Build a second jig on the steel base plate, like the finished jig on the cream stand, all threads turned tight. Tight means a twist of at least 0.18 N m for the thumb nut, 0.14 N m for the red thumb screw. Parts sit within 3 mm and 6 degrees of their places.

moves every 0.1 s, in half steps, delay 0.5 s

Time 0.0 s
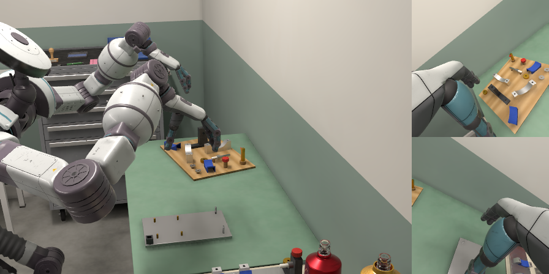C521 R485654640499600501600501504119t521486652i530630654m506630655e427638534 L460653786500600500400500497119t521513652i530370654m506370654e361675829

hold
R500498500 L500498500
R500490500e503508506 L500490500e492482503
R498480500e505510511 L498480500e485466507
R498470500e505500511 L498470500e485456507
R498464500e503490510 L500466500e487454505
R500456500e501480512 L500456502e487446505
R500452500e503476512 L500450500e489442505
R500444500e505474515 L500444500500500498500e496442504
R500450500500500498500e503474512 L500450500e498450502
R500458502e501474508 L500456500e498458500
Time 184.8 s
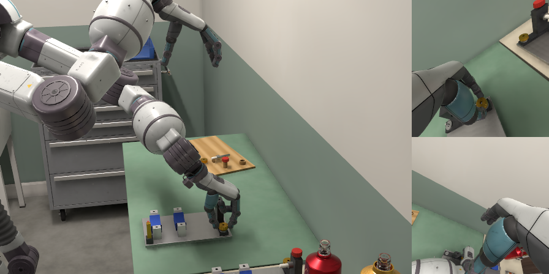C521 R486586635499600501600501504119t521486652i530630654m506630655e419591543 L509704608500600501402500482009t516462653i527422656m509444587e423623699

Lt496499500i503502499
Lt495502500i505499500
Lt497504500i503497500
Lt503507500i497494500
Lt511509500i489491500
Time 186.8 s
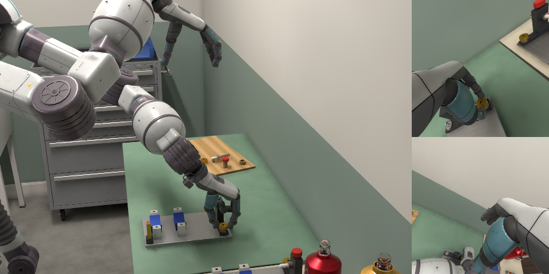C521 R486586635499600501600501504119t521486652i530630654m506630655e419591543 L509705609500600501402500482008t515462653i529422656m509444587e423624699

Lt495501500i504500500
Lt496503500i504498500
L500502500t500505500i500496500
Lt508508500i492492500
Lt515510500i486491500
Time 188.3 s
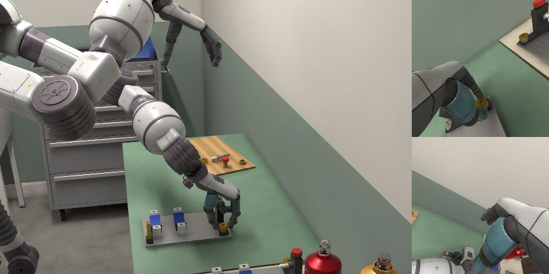C521 R486586635499600501600501504119t521486652i530630654m506630655e419591543 L509705609500600501402500482011t521463653i523421656m509444587e422624699

Lt497486498i504515496
Lt498485498i502515496
Lt500485498i501515496
Lt496497500i504504500
Lt496500500i504502500
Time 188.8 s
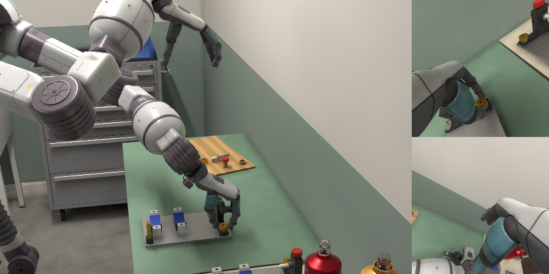C521 R486586635499600501600501504119t521486652i530630654m506630655e419591543 L509705608500600501402500482007t513461653i531423656m509444587e422624699

Lt495502500i504499500
Lt498504500i501497500
Lt504507500i495493500
Lt512509500i488491500
Lt517509500i485492500
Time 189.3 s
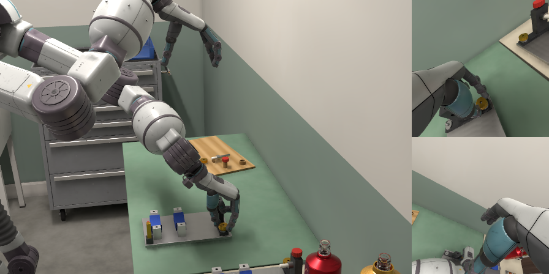C521 R486586635499600501600501504119t521486652i530630654m506630655e419591543 L509705609500600501402500482001t505457653i540427656m509444587e422624699

L500500500t514504499i488497499
Lt508497499i493504499
Lt503490498i498511498
Lt502487498i501513498
Lt499489498i502513497
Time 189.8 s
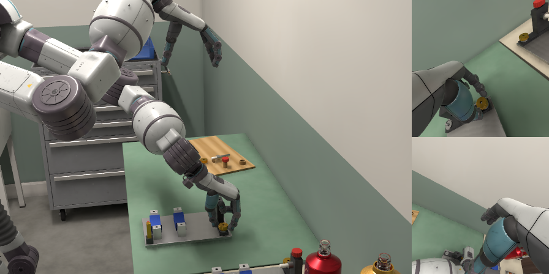C521 R486586635499600501600501504119t521486652i530630654m506630655e419591543 L509705609500600501402500482014t514466653i530418656m509444587e422624699

Lt498489498i503512497
Lt496488498i504513497
Lt496487498i505513497
Lt496486498i506514497
Lt496486497i505515496
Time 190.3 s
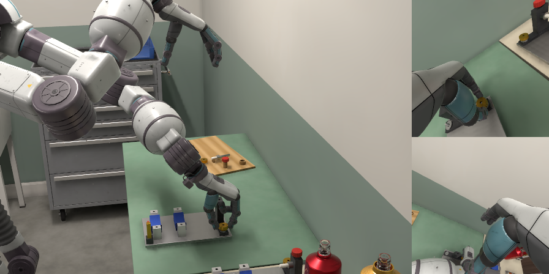C521 R486586635499600501600501504119t521486652i530630654m506630655e419591543 L509705609500600501402500482011t521464653i524421656m509444587e423624699

Lt497485498i504515497
Lt499485498i502516496
Lt500485498
Lt495498499i503503499
Lt493501500i504500500
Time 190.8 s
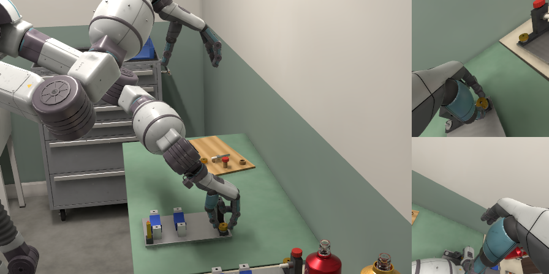C521 R486586635499600501600501504119t521486652i530630654m506630655e419591543 L509705608500600501402500482006t513460653i533423656m509444587e422624699

Li503498500
Lt501506500i498495500
Lt510508500i491491500
Lt516510500i485491500
Lt515508500i485494500
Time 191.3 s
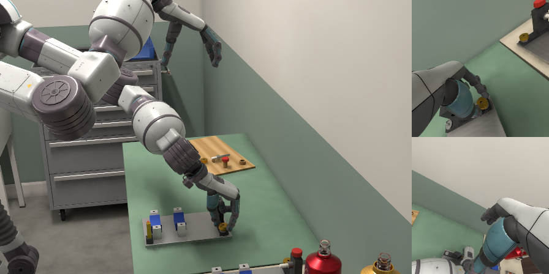C521 R486586635499600501600501504119t521486652i530630654m506630655e419591543 L509705609500600501402500482001t504457653i540427656m509444587e422624699

Lt510500499i491501499
Lt505492498i497509498
Lt503487497i501514497
Lt499488498i502514498
Lt498489498
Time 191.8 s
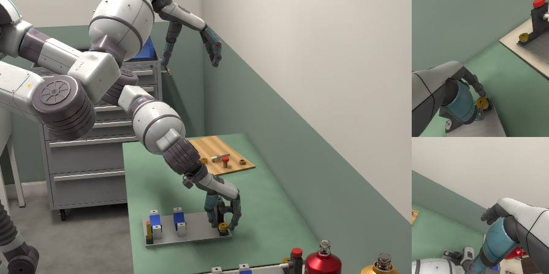C521 R486586635499600501600501504119t521486652i530630654m506630655e419591543 L509705609500600501402500482015t515466654i530418656m509444587e422624699

Lt497488498i503512497
Lt497488497i505513496
Lt496487497i506514496
Lt495486498i506514497
Lt494484498i504515497
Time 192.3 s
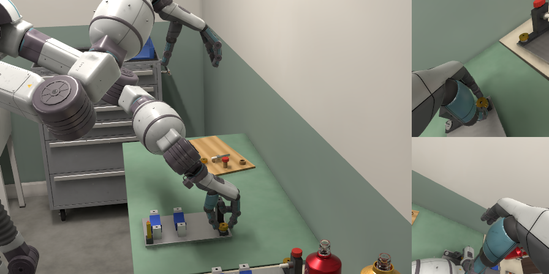C521 R486586635499600501600501504119t521486652i530630654m506630655e419591543 L509705609500600501402500482011t520464653i524421656m509444587e423624699

Lt495484498i503516497
Lt497484497i501516496
Lt500488499i499512497
Lt498493499i500507498
Lt494499499i503500499
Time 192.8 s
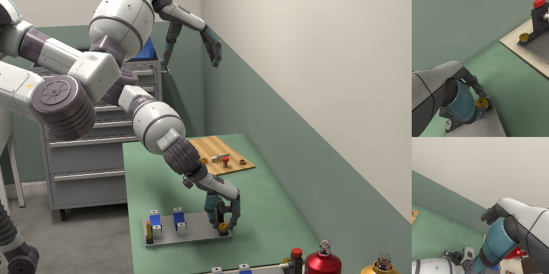C521 R486586635499600501600501504119t521486652i530630654m506630655e419591543 L509705609500600501402500482008t515462654i533423656m509444587e422624699

Lt492500498i504498499
Lt497504499i500495500
Lt507509500i493491501
Lt515510500i486491500
Lt516508500i484493500
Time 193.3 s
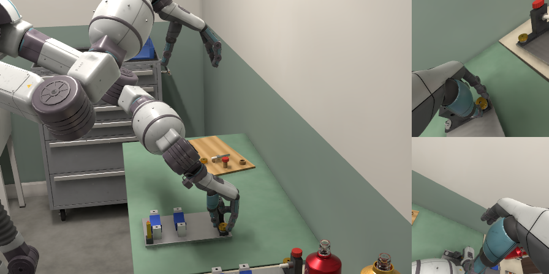C521 R486586635499600501600501504119t521486652i530630654m506630655e419591543 L509705608500600501402500482001t507458654i540428656m509444587e422624699

Lt498499500i501501500
Lt503501500i496499499m500501505
Lt504501500i496499499
Lt508497500i493502499m500501505
Lt504500500i497500500
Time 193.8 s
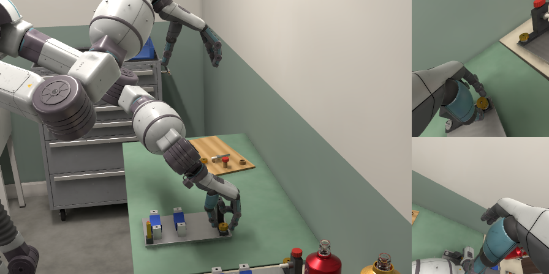C521 R486586635499600501600501504119t521486652i530630654m506630655e419591543 L509705609500600501402500482016t516467653i528417656m509444587e422624699

Lt501503500i498497500
Li499496500
Lt500503500
hold
hold
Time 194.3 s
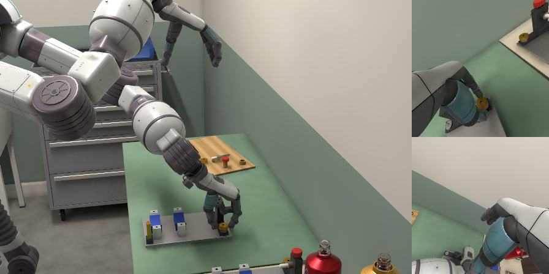C521 R486586635499600501600501504119t521486652i530630654m506630655e419591543 L509705609500600501402500482014t521466653i523418655m509445592e422624699

hold
L500488500t500501500i500499500
L500476500t500503500i500497500
L500462502
L499454506500504502500
L499442514500510502500e516470536
L500434524500514500500e517464552
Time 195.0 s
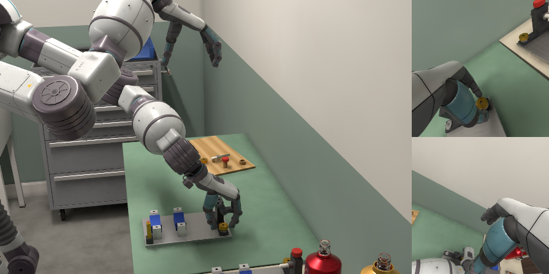C521 R486586635499600501600501504119t521486652i530630654m506630655e419591543 L509705609500600501402500482019t521470653i522415655m509445593e423623699

L498428538500518500500e517464570
L494428556500520502500e513466588
L492436574500520502500e507468603
L491444586500520502500e499470610
L490460595500522502500e488478613
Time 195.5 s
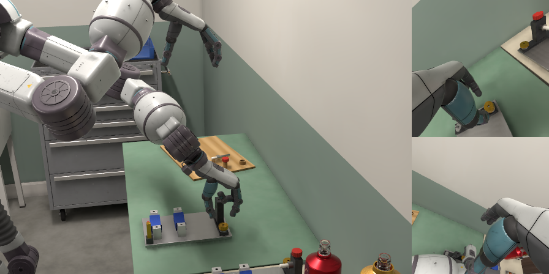C521 R486586635499600501600501504119t521486652i530630654m506630655e419591543 L509692610500600501401500487023t521472653i522412655m509445593e426617708

L489472601500522502500e480480613
L489482603500520504500e475482610
L489492603500520504500e469486605
L489500603500522502500e463488603
L491504606500522502500e460488598
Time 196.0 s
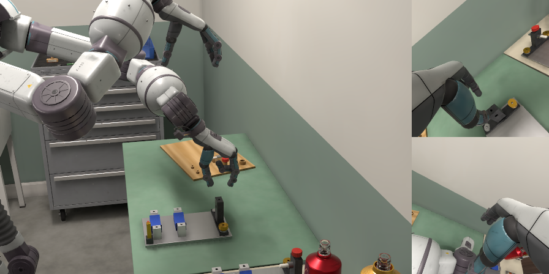C521 R486586635499600501600501504119t521486652i530630654m506630655e419591543 L507675629501600502400500505023t521472653i522412655m509445593e427609736

L489510605500522502500e456490594
L487516605500520502500e453490588
L489516603500520502500e451488581
L491516602498520502500e450488575
L487524601500522502500e451490569
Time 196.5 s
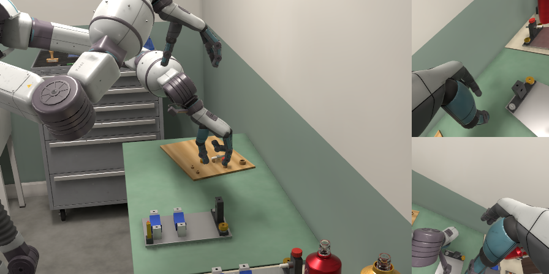C521 R486586635499600501600501504119t521486652i530630654m506630655e419591543 L504671656500600502403500526023t521472653i522412655m509445593e418605764

L489526601500522502500e451490563
L490528599500520502500e454490556
L490532599500520502500e455492550
L490532597500520500500e457496544
L490534597498520500500e458498540
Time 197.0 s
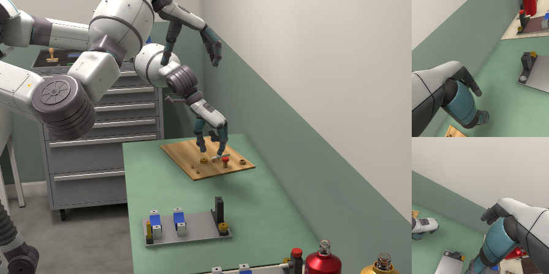C521 R486586635499600501600501504119t521486652i530630654m506630655e419591543 L501676685500600502410499544023t521472653i522412655m509445593e404602786

L488540593500522502500
L491540592500520502500
L491542584500518502500
L493540572500518500500
L494538556500514500500
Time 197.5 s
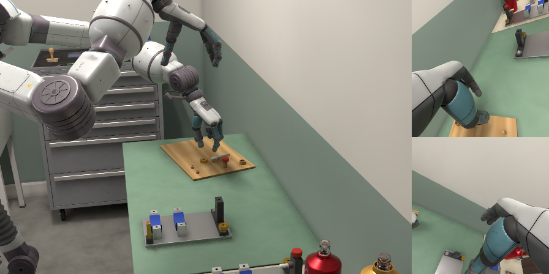C521 R486586635499600501600501504119t521486652i530630654m506630655e419591543 L498683712500600502421499561023t521472653i522412655m509445593e392600799

L496538540500508500500
L498532522
L499524508502500500500e502502496
L500514500
L500508498
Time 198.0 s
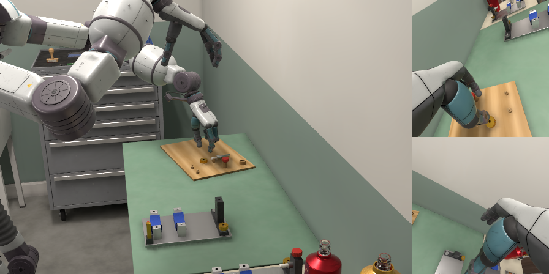C521 R486586635499600501600501504119t521486652i530630654m506630655e419591543 L495694734500600501433499574023t521472653i522412655m509445593e385605804

L498506500
hold
hold
hold
L500510500
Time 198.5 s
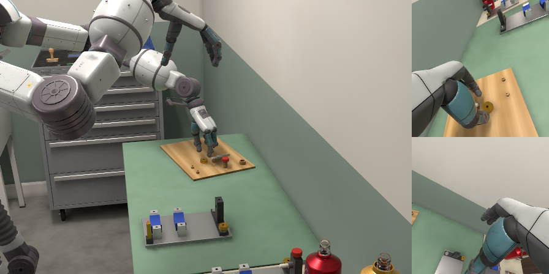C521 R486586635499600501600501504119t521486652i530630654m506630655e419591543 L495701738500600502435498576023t521472653i522412655m509445593e384607803

L500520500
L500526502498502500500
L500526502
L500524502
L500516500
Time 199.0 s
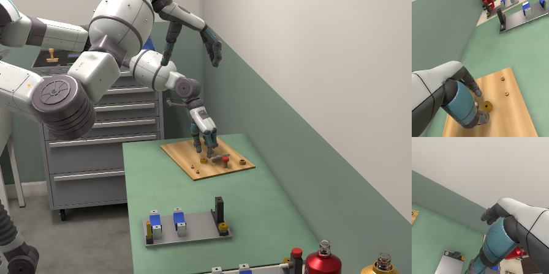C521 R486586635499600501600501504119t521486652i530630654m506630655e419591543 L495702738500600502435498576023t521472653i522412655m509445593e384607803

L500508500
hold
hold
Lt500497500i500503500
Lt500493500i500506500
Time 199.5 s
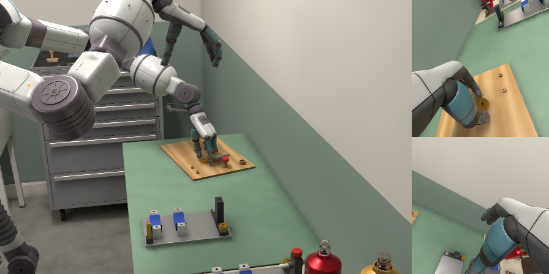C521 R486586635499600501600501504119t521486652i530630654m506630655e419591543 L495708739500600501435499576023t521472653i522412655m509445593e385611801

hold
Lt500494500i500506500
Lt500496500i501506500
Lt500496500i501506500
Lt500499499i500502499
Lt501495498i501505498m500500499
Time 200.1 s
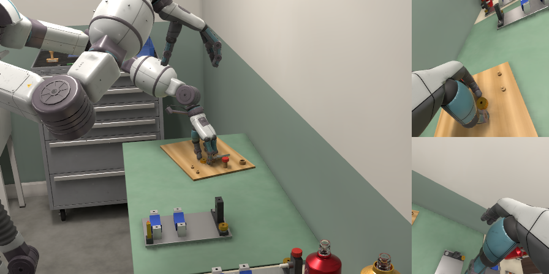C521 R486586635499600501600501504119t521486652i530630654m506630655e419591543 L495709739500600501435499576017t521468653i523415655m509445593e385611801

Lt501492498i501508498m500501496
Lt501490498i501509498
Li501509498m500500496
Lm500500496
Lm500500496
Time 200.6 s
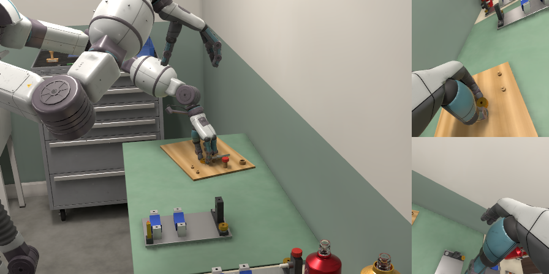C521 R486586635499600501600501504119t521486652i530630654m506630655e419591543 L495709739500600501435499576012t521465653i523420655m509445593e385611801

Lm500500496
hold
L500498498i501509498m500500496
L501490490
L502480478500498500500m500500496
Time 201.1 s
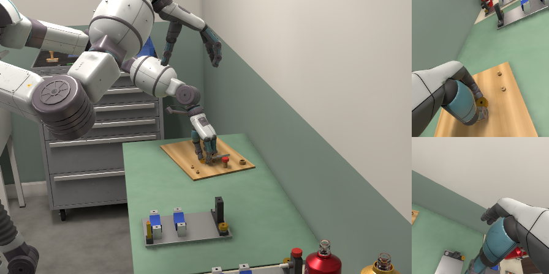C521 R486586635499600501600501504119t521486652i530630654m506630655e419591543 L495709739500600501435499576010t521464653i523421655m509446587e385611801

L504478460500490500500
L504482442500484500500m500499498e519480494
L506482426500478500500
L507482416500472498500
L507482408500470498500
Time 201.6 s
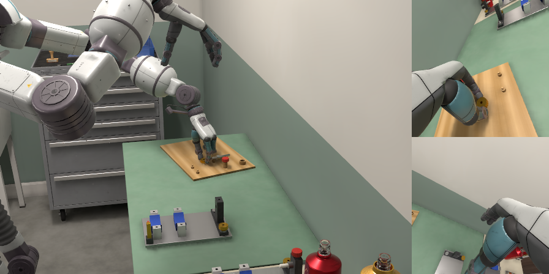C521 R486586635499600501600501504119t521486652i530630654m506630655e419591543 L495707737500600501435499576010t521464653i523421655m509446581e385610801

L508484402500470500500
L508484400500470500500
L509486398500470500500e535528451
L509488398500470498500e538530444
L508490400500468498500e539532438
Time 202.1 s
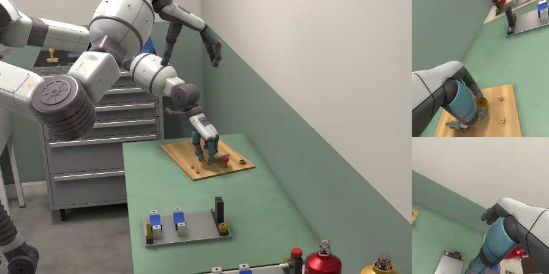C521 R486586635499600501600501504119t521486652i530630654m506630655e419591543 L496702719500600501421499562010t521464653i523421655m509445579e392607797

L506490400500470500500e539532430
L507490398502470500500e542532422
L509492398502470498500e543530416
L507496398500470498500e540530410
L508494400500470500500e538526403
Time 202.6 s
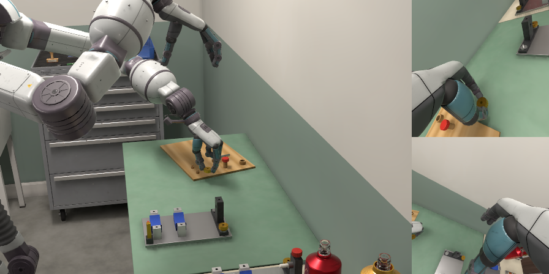C521 R486586635499600501600501504119t521486652i530630654m506630655e419591543 L499698691500600501407499537010t521464653i523421655m509445579e402615783

L508494402502470500500e537522399
L503502410502470500500e530520401
L504502420502472498500e524518408
L507502436500476498500e516512419
L501510450500482500500e511512435
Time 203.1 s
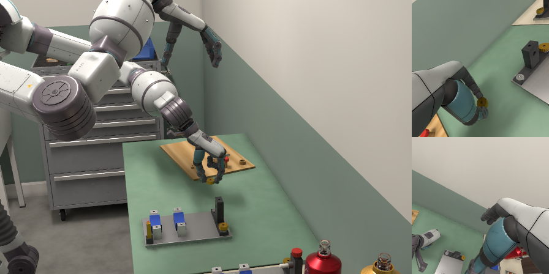C521 R486586635499600501600501504119t521486652i530630654m506630655e419591543 L501696664500600501400500509010t521464653i523421655m509445579e413623759

L501512468
L500514484502498500500
L500512496
L500506500
L500504502
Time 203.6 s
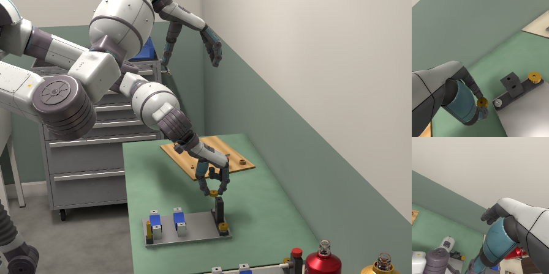C521 R486586635499600501600501504119t521486652i530630654m506630655e419591543 L503696643499600501401500484010t521464653i523421655m509445579e419627736

hold
hold
L502502498
L502506496
L504510496
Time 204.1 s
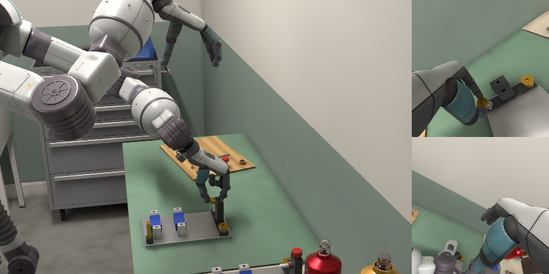C521 R486586635499600501600501504119t521486652i530630654m506630655e419591543 L503699639499600501402500481010t521464653i523421655m509445579e419628733

L504510496498500498500
L504508496
L504510498
L502510500
L500512500
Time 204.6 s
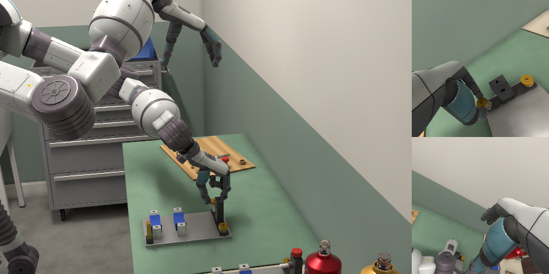C521 R486586635499600501600501504119t521486652i530630654m506630655e419591543 L504700639499600502402500482010t521464653i523421655m509445579e419629732

L500512500
L500510500
L500500500
hold
hold
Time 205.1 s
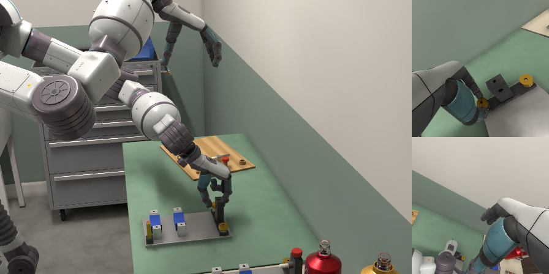C521 R486586635499600501600501504119t521486652i530630654m506630655e419591543 L504703638500600501402500482010t521464653i523421655m509445579e418630731

hold
hold
hold
Lt501490498i501510498m500500501
Lt500500499i500500499m500500502
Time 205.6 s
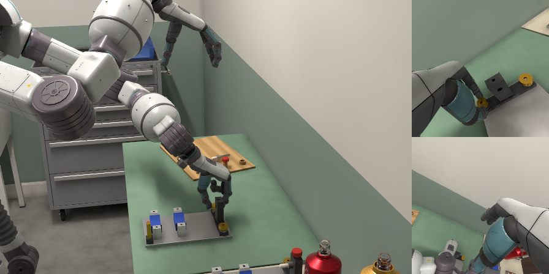C521 R486586635499600501600501504119t521486652i530630654m506630655e419591543 L504704638500600501402500482010t521464653i523421655m509445579e418631731

Lt500505500i500495500m500500503
Lm500500503
Lm500500503
Lm500500503
hold
Lt500498500i500502500m500500502
Lt501492499i501508499
Lt501487498i501513498m500500502
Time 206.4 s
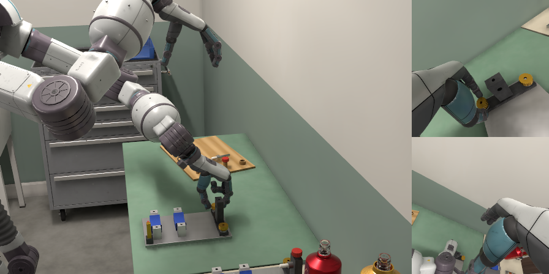C521 R486586635499600501600501504119t521486652i530630654m506630655e419591543 L504704638500600501402500482017t521468653i523417655m509445583e418631731

Lt501486498i501513498
Lt498488498i502512498
Lt497488498i503512497
Lt496487497i505512496
Lt496486497i506513496
Lt496485497i506513496
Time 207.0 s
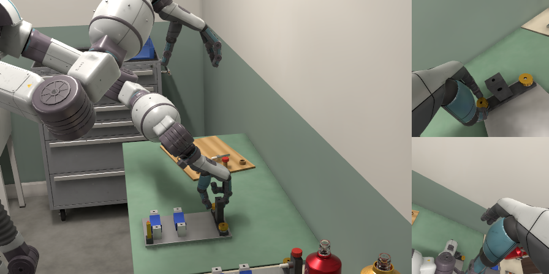C521 R486586635499600501600501504119t521486652i530630654m506630655e419591543 L504704638500600501402500482010t521464653i523422655m509445586e418631731

L500500502t497484498i505514497m500500501
Lt498484498i503515497
Lt500484499i501515497
hold
Lt496498499i503501499
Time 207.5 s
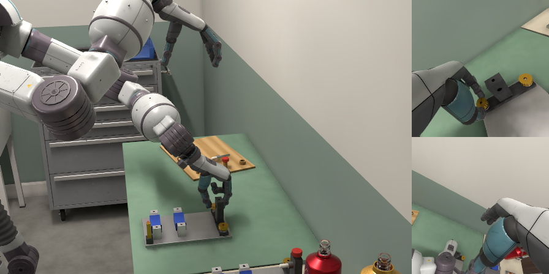C521 R486586635499600501600501504119t521486652i530630654m506630655e419591543 L504704638500600501402500482007t513462653i531423655m509445587e418631731

Lt495501499i504498499
Lt496503500i502497500
Lt503507500i496494500
Lt512509500i489491500
Lt517509500i485492500
